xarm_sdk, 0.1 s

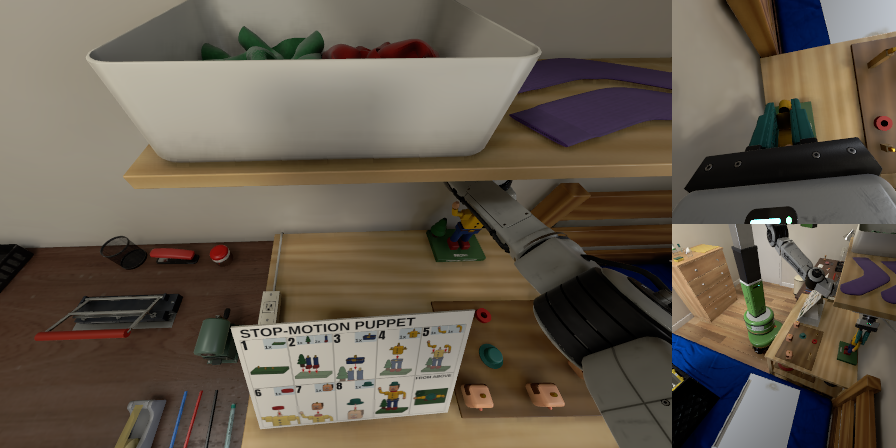R 1051 -68 193, 23 -52 -82, -92 -39 -1, 21. Base. Head 20 53. Camera 512 220 668, 57 21 -80, 34 -94 0
arm.set_servo_cartesian([1051.4, -68.4, 193.2, -179.0, -34.8, -67.7])
arm.set_gripper_position(194)
base.move(0.0, 0.0, 0.0)
head.move(19.8, 52.8)

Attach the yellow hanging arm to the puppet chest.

arm.set_servo_cartesian([1051.5, -68.2, 188.6, -179.0, -34.8, -67.7])
arm.set_gripper_position(112)
head.move(19.7, 52.7)
